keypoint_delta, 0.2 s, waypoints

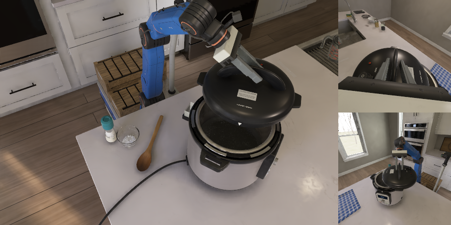R 287 662 693, 75 61 -26, -32 0 -95, 36. Camera 1056, 0 78 63, 100 0 0

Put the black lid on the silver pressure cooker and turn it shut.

R475501456489499464511499532
